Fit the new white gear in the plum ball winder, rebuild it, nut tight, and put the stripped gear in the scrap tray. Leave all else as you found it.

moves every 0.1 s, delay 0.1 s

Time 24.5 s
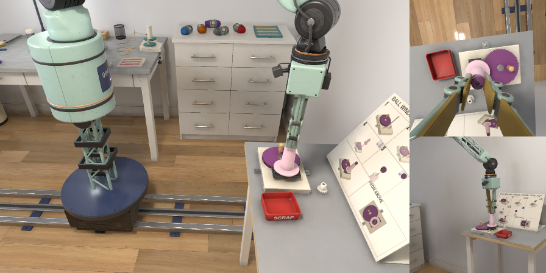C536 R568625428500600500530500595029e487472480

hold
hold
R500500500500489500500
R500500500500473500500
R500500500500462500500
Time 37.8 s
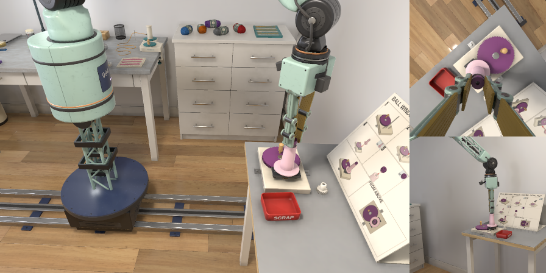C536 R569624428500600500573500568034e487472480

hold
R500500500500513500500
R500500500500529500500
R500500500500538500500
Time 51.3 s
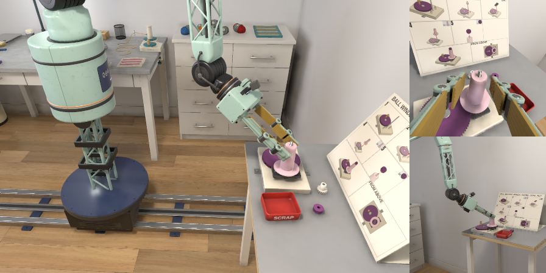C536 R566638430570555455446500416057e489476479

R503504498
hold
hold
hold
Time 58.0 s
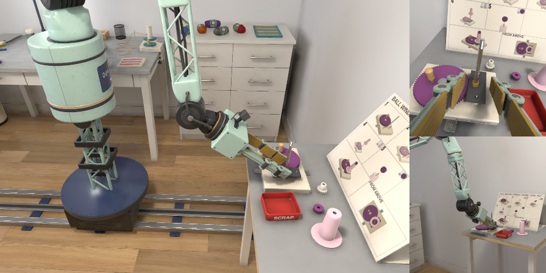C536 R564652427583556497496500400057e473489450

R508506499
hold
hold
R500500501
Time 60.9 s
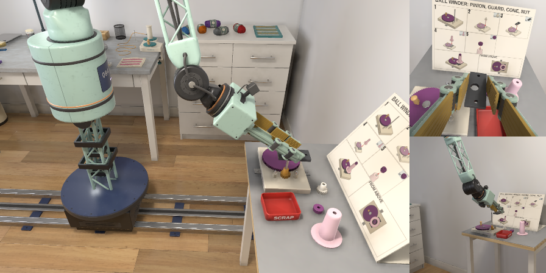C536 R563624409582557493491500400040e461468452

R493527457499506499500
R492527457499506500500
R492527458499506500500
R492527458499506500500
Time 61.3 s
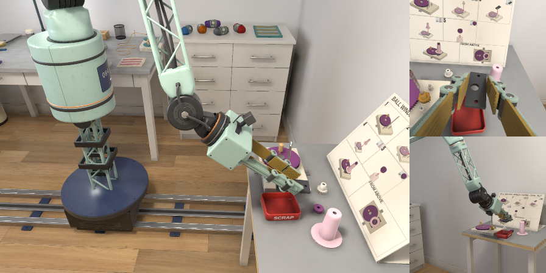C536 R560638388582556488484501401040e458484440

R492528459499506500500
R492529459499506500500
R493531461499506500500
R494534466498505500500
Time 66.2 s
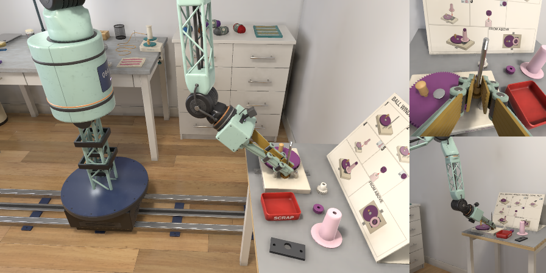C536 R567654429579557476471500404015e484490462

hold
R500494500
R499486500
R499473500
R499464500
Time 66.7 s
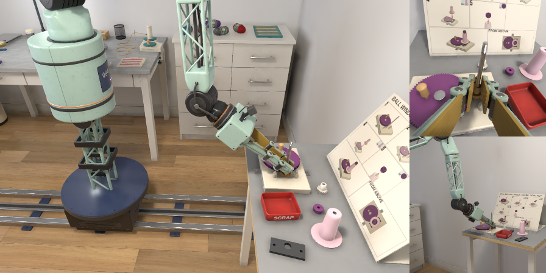C536 R567651429579557476470500404014e483487463

R499457500
R500456500
R499457499
R500458500
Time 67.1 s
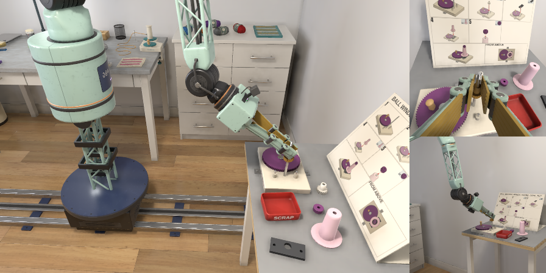C536 R567632428578557476471500404014e476468468

R499456500
R499455498
R496473488500505500500
R492498471501510500500
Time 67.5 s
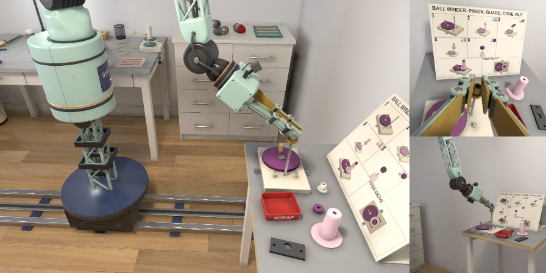C536 R567614428578557475469499405014e470454473

R490516462500514499500
R488522461499515500500
R488527463498515500500
R489531465498514501500
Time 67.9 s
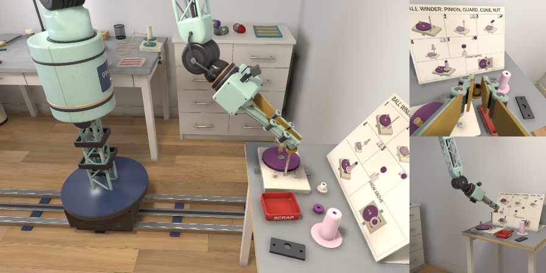C536 R562620413573557462453501412014e472462468

R490535469499513500500
R492539474499512500500
R494541481499509500500
R496541488498506501500
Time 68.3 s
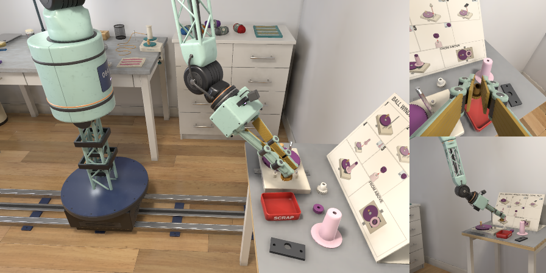C536 R559636400566557451440501420014e477476463

R497532493
R499523497499502500500
R499512500
hold
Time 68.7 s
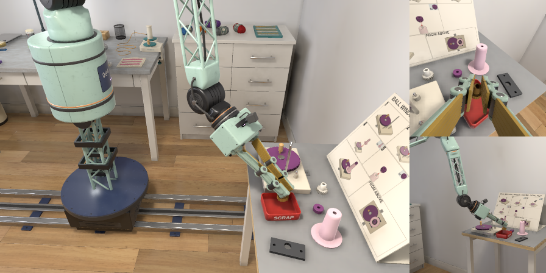C536 R558647398564557448437500422014e481485461

hold
R500507500
R500515500
R500519500
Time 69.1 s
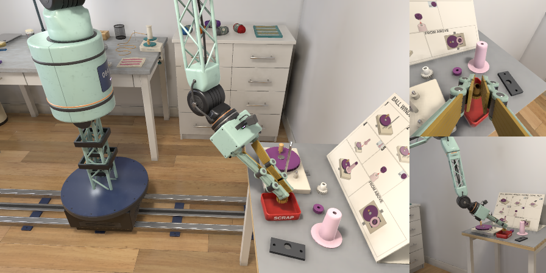C536 R558650398563557448437500423014e482488460

R500519500
R500515500
R500511501
R500505501
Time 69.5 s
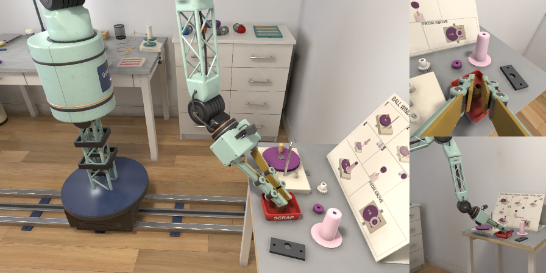C536 R558657398564557448437500423014e483494459

R500501500
hold
hold
R500501500500500500517
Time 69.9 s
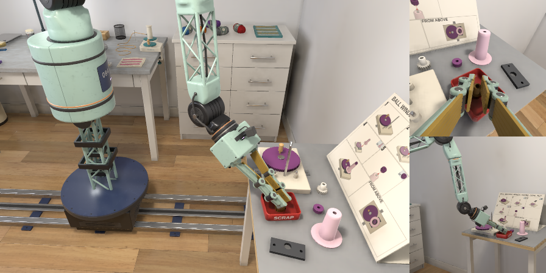C536 R558658398564557448437500423014e484495459

hold
hold
hold
hold
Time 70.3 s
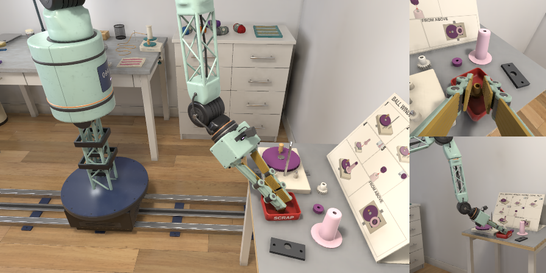C536 R558658398563557448437500423032e484495459

hold
R500495500500499500500
R502487501500497500500
R507480504501492500500
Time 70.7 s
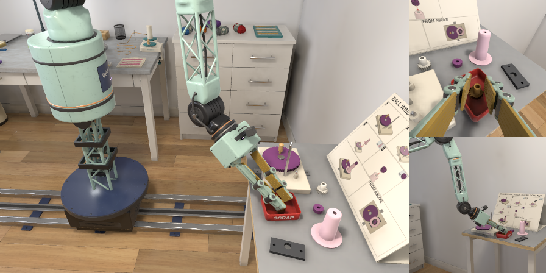C536 R558656398564557449438500422032e483493459

R514477508501485500500
R518480511500480500503
R522486514501478500500
R522492515501477499500
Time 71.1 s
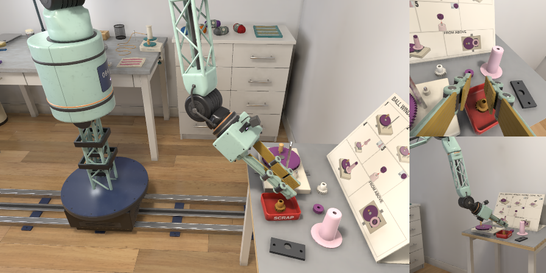C536 R566647403574557465458499409035e477486456

R522494514501476499500
R522494514501476499500
R522494514502476499500
R522496515502476499503
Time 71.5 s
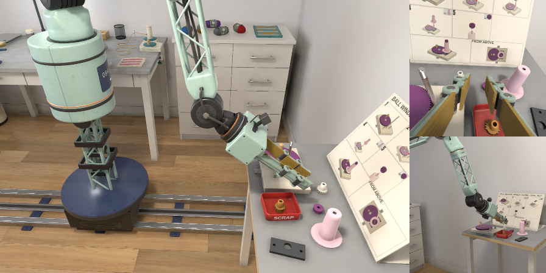C536 R576645409582557490489499401035e473488450

R523498515501477499500
R522501512501481499500
R518505509501486499500
R512506506501492499500
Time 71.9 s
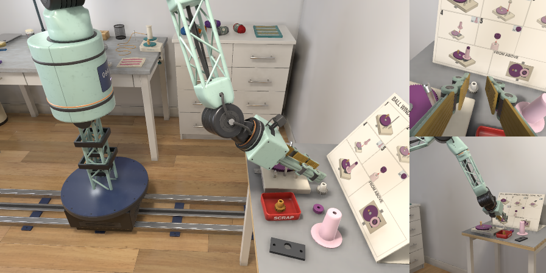C536 R585645414581557513516500401038e473496447

hold
hold
hold
hold
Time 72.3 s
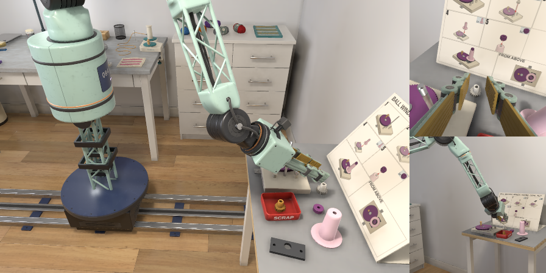C536 R586645414581556515518500402038e473498446

R504505500
R508510501500500500495
R514519503
R517523503
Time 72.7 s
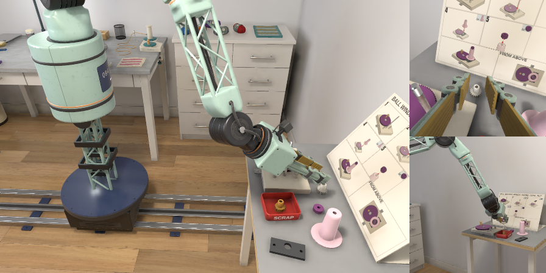C536 R589650415581557516519500402033e476503447

R515524503
R511520502
R507514501
R504509500
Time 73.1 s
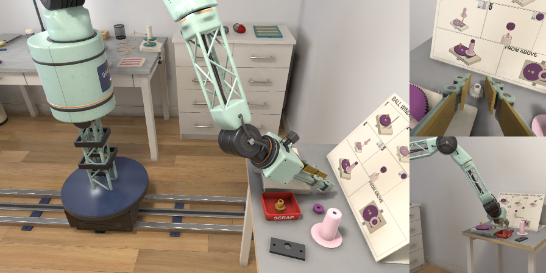C536 R594658416581556516519500402033e479512447

R501504501
R500501500
hold
hold
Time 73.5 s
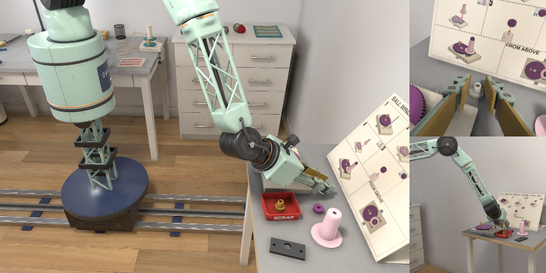C536 R595660416581556515518500402033e479513447

R500500500500500500467
hold
hold
hold
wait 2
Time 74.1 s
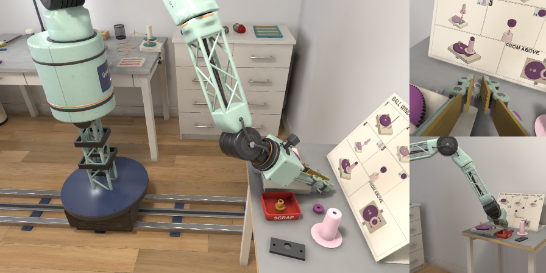C536 R595659416581556515518500402015e479513447

R500499500
R500492500
R500483500500501500500
R499469500500502500500
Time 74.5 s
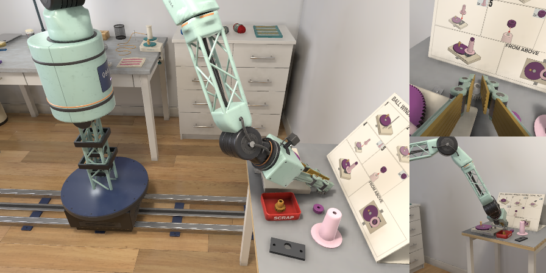C536 R595658416581556515518500402014e479512448

R499458501500503501500
R496451503500504501500
R492450504500506501500
R485453507501508501500
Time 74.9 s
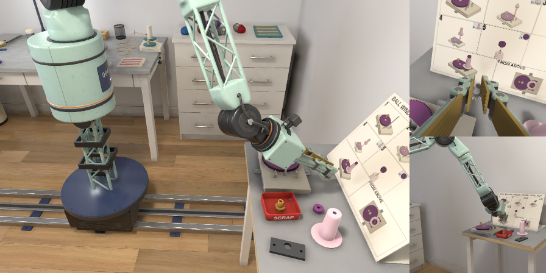C536 R593639416582556509512499401014e476490453

R478456511501510501500
R471463515500513500500
R465471518500516500500
R461479519501517501500
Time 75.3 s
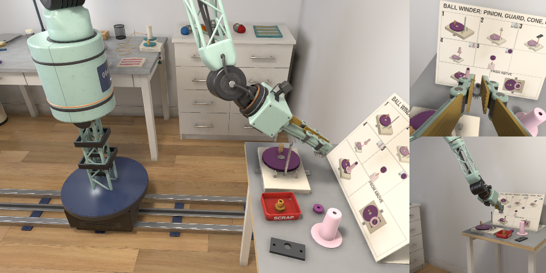C536 R583621421583555494494500400014e472467463

R461486518501517501500
R470495514500513501500
R482502508499508501500
R493504503500504501500
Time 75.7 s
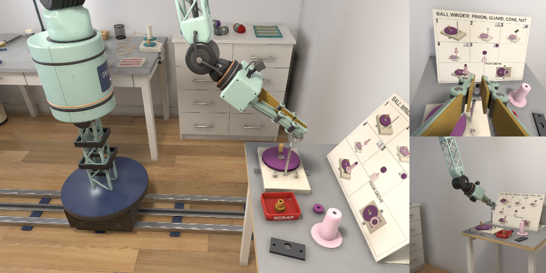C536 R569616428580555478474500404014e471458471

R499502501
hold
hold
R500501500
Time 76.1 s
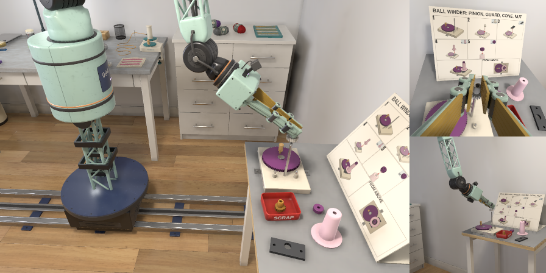C536 R567617429579556475470500405014e472457472

R500503500
R501505500
R501506500
R500506500
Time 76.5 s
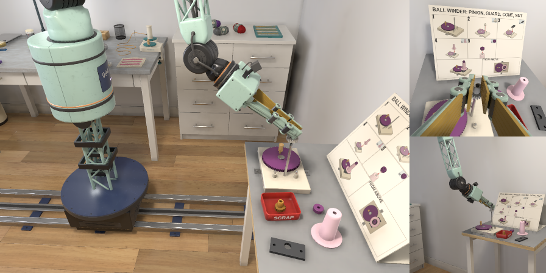C536 R567619429579556475470500404014e473459471

R500504500
R500502500
hold
hold
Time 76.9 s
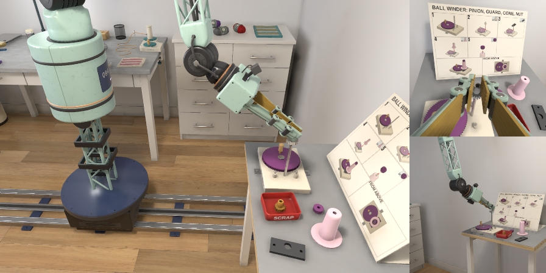C536 R567620428579556475470500405014e473460471

hold
R500507500
R500516500
R500527500
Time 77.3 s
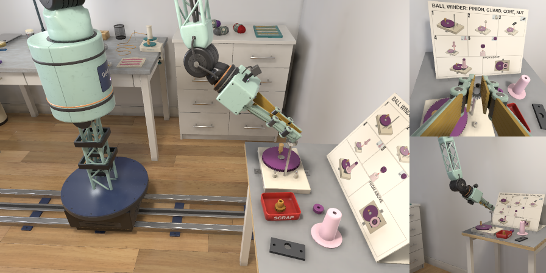C536 R567623429579556476470500404014e474462470

R500534500
R500538500
R500539500
R500539500
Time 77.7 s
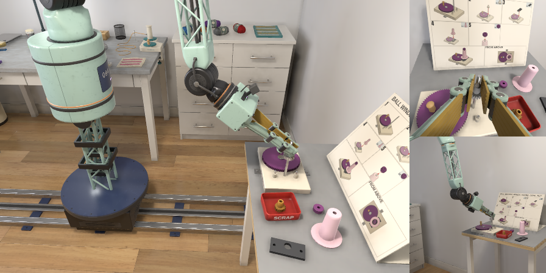C536 R567639429579556476471500404014e480476466

R500538500
R500530500
R500521500
R500513500
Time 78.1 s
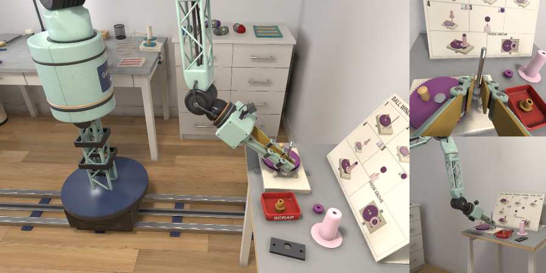C536 R567652428579556475470500404014e484489462

R500508500
R500503500
hold
hold
R500501500500500501517
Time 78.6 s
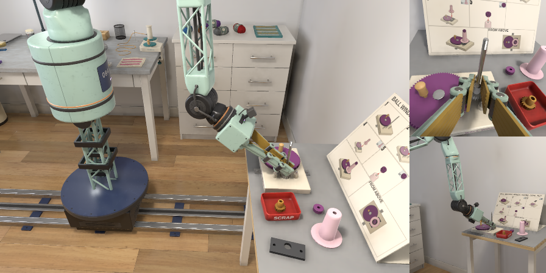C536 R567654428579556475470500405014e484491462

hold
hold
hold
hold
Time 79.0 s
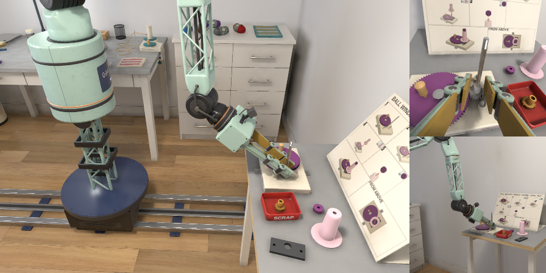C536 R567654428579556475470500405032e484490462

hold
R496498501
R490493503
R480486504
R470479505
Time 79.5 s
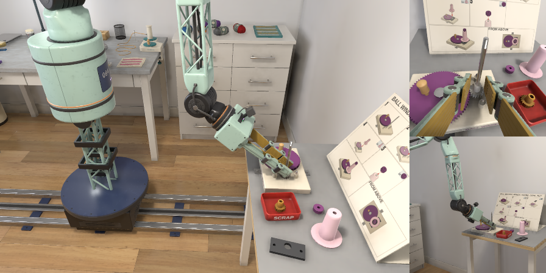C536 R564652429579556475470500405032e482487462

R463476498501499500505
R462477484
R469484468501498500510
R480493456
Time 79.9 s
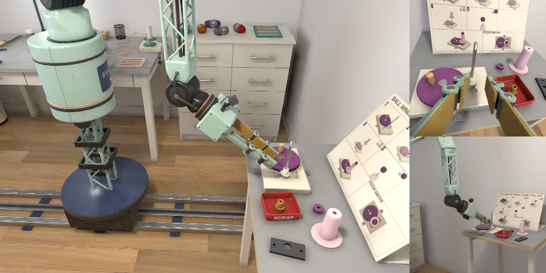C536 R549643426579557475470500405040e471477455

R490500449500498500505
R495504447
R497504447500499500505
R498505447
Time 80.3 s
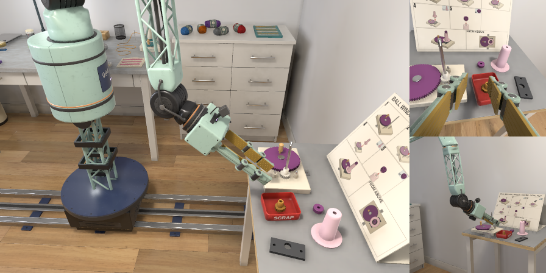C536 R545643405579556478473500404050e460481442

R498505447500500500505
R498505449
R500506448500500500505
R502508450
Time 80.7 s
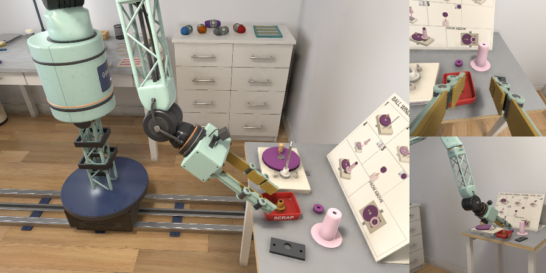C536 R545645382580557479474501403060e452488433

R504509459
R506509473
R506506487
R504503496
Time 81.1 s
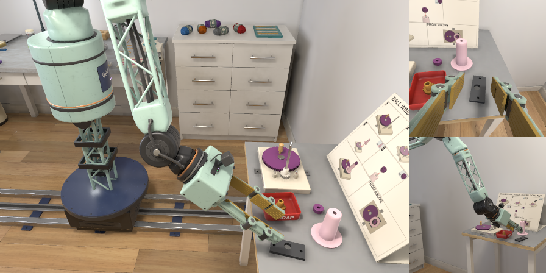C536 R546649367580557481476501403062e449495428

hold
hold
hold
R500500500499500500500
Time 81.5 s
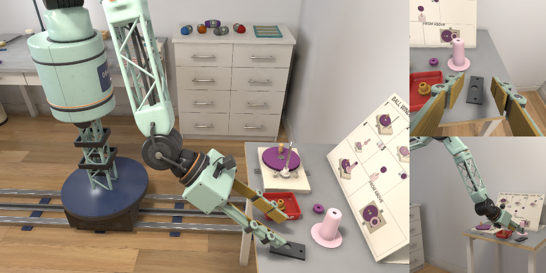C536 R547649366580557479474501403062e450496428

R500501500
R503504499
R507509498500500500496
R513517497
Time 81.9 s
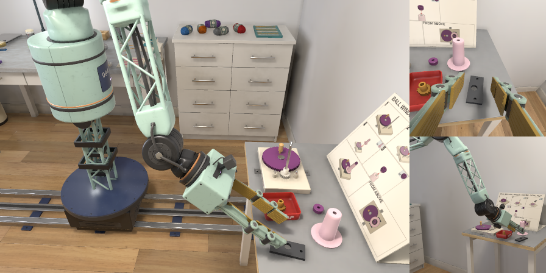C536 R548650366580556479474500403062e451498428

R517523496
R515523496500501499500
R510521497
R506514499
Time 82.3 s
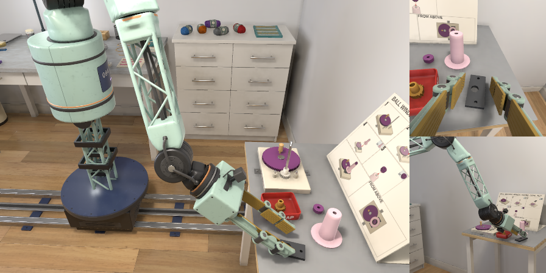C536 R554659365580557479475501403058e454506428

R504509499
R501503500
hold
hold
